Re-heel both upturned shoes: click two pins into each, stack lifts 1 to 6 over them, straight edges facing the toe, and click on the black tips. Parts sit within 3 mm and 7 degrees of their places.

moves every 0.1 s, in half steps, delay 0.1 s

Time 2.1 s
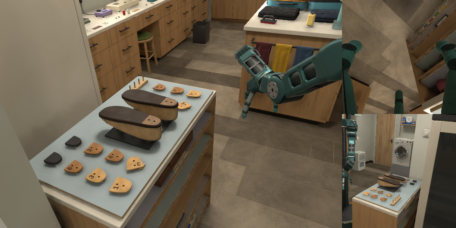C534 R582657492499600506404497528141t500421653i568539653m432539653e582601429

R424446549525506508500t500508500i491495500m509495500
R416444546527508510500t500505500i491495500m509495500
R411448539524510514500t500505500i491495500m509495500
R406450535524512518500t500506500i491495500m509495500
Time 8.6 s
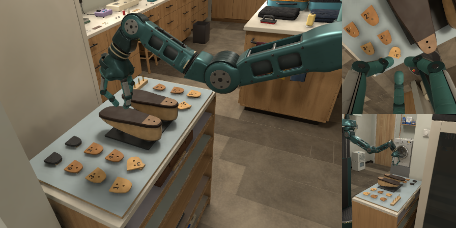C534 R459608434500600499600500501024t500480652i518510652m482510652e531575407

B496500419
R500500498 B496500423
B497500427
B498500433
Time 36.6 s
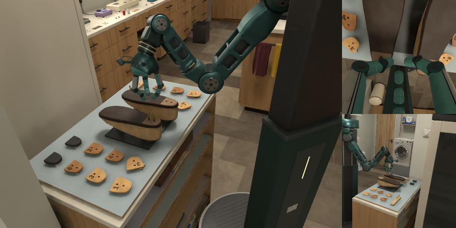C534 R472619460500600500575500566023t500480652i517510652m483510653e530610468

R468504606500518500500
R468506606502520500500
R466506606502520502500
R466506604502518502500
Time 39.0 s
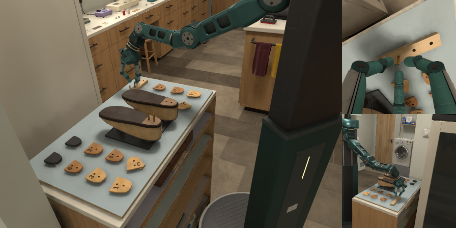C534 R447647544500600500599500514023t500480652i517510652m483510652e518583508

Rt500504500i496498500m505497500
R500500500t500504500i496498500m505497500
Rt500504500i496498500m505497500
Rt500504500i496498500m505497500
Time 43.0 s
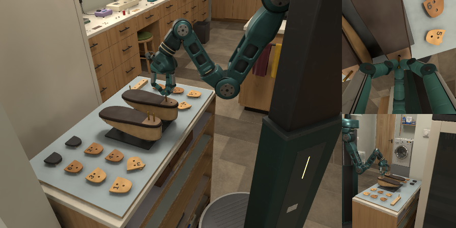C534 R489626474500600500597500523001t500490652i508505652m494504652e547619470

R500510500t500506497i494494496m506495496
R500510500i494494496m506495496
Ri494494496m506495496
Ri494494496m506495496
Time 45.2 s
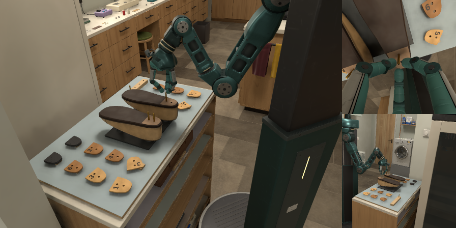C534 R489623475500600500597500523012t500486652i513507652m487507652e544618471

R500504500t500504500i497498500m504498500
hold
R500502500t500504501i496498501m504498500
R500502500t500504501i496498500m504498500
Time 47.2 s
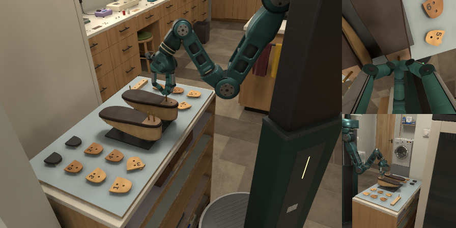C534 R488625475500600500597500523000t500493652i506503651m494503652e547619471

R502518500t500495500i505503500m496503500
R502518500t500493501i506504501m493504501
R500516500t500487500i512507501m488507501
Rt500489500i509505501
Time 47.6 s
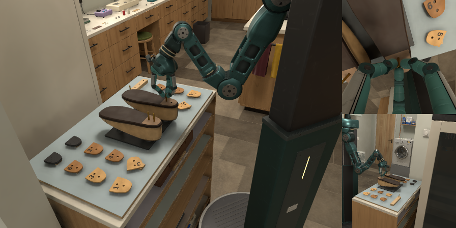C534 R489628475500600500597500523009t500487653i511507652m489506652e548620470

Rt500494500i505503500m495503500
Rt500499500
hold
Rt500501500
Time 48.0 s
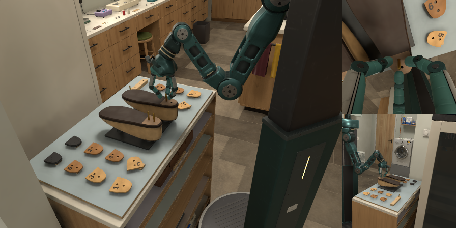C534 R488629475500600500597500523025t500479652i518510652m482510652e549620470

R500494500
R500484500e500484500
R500470500e502470500
R500468500e504464499
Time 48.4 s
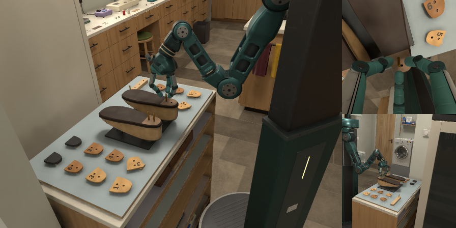C534 R488626475500600500597500523025t500479652i518510652m482510652e549619470

R500478500e504476499
hold
hold
hold
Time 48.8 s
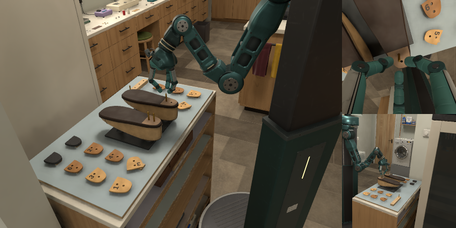C534 R488622475500600500597500523025t500479652i518510652m482510652e549614470

hold
hold
R490500515
R477500533500502500500
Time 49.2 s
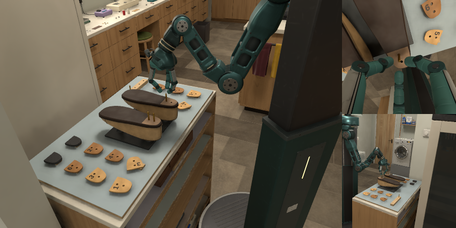C534 R488622475500600500597500523025t500479652i518510652m482510652e549614470

R460500551500504500500
R448500565500504500500
R440500576500506502500
R437500582502506502500
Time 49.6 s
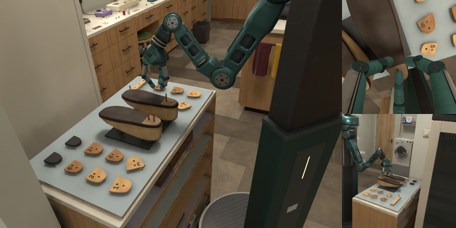C534 R479623486500600500598500520024t500479652i518510652m482510652e543611475

R437500582502506500500
R437500582500506500500
R437500582500506502500
R435502581502506502500
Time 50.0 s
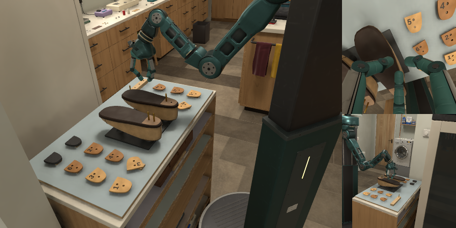C534 R466623504501600499599500516024t500479652i518510652m482510652e534604484

R435506581502506502500
R437512582502506502500
R440526578502506502500
R443540572502506502500
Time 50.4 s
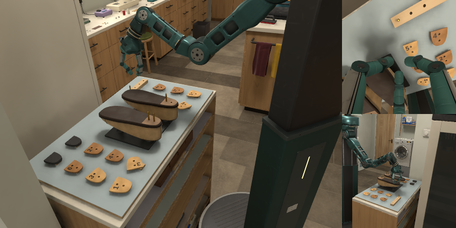C534 R453625522500600500599500512024t500479652i518510652m482510652e525594493

R451556559502506502500
R463564547502506502500
R476564529
R486558514502504502500
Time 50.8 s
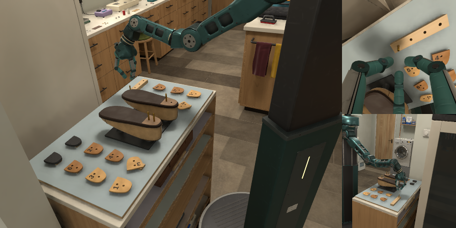C534 R444637534500600500600500507024t500479652i518510652m482510652e518583500

R495546505
R500532502
R500514500
hold
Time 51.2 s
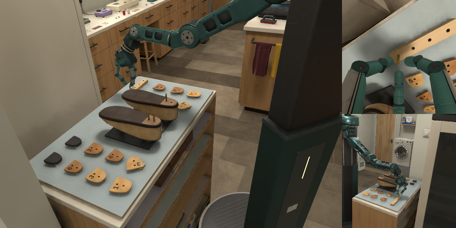C534 R443645535500600500600500506024t500479652i518510652m482510652e517580502

hold
hold
R500520498498502500500t500505500i497498500m504498500
R500534498
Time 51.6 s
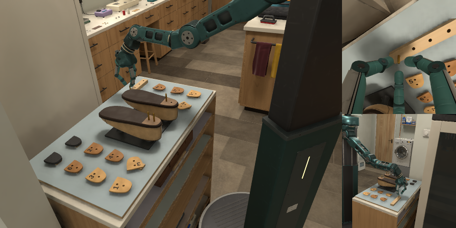C534 R443645535499600500600501506024t500480652i518510652m482510652e517581502

R500526500t500505500i497498500m504498500
Rt500505500i496498500m504498500
Rt500505500m504498500
Rt500505500i496498500m504498500
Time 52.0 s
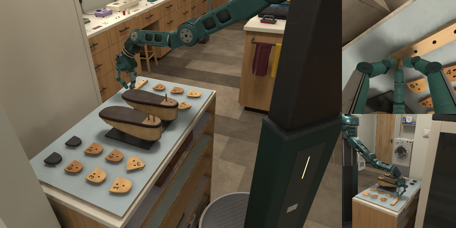C534 R443650535500600500600500505013t500486652i514508652m487508652e516579502

Rt500505500i496498500m504497500
Rt500505500i496498500m504497500
Rt500505500i496498500m504497500
Rt500501500i499500500m501499500
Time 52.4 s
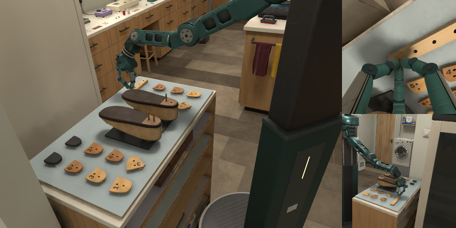C534 R443650535499600500600501505004t500492653i510506653m491505653e516579502

Rt500503498i495497497m505497497
R500498500t500506496i491495495m509495494
R500482500
R500460500
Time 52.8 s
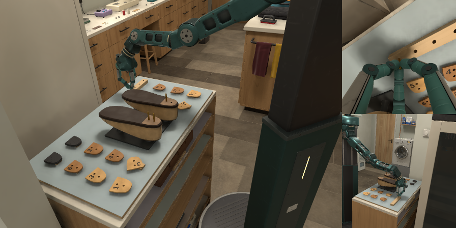C534 R443649535500600500600500505001t500493652i510506652m492504652e516579502

R502432498
R507414495500498498500
R524414477500494498500
R545424456500490500500
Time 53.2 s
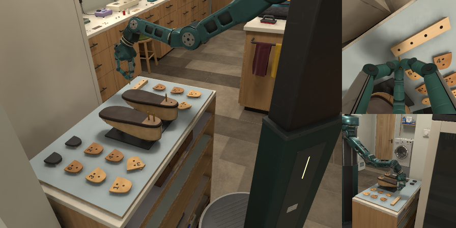C534 R444635534500600500600500506001t500493652i510506652m492504652e518582501

R564446439500490500500
R573464430500490498500
R578480425498490498500
R578490423498490498500
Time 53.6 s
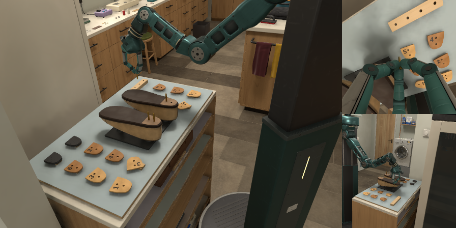C534 R457624521499600501599501513001t500493652i510506652m492504652e525594495

R578498425498490498500
R578500425498490498500
R578502423498488498500
R578502423498488498500
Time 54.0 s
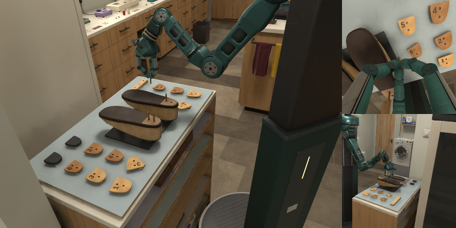C534 R473623505499600500598501520001t500493652i510506652m492504652e536605486

R578502423498490498500
R578502423500490498500
R566502421500490498500
R552502421498490500500
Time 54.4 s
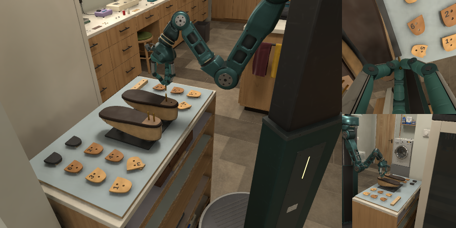C534 R490623488499600501596500527001t500493652i510506652m492504652e548613477

R525502425498492500500
R503502436498494498500
R492508458
R491514478i492495495m507497496
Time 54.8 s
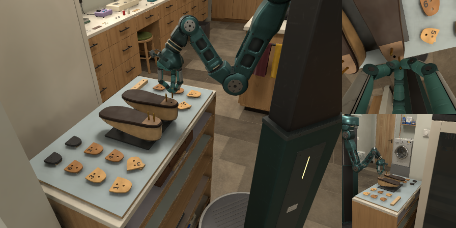C534 R494623474500600500595500532001t500493652i510506652m492504652e554615470

hold
R500504498
hold
hold
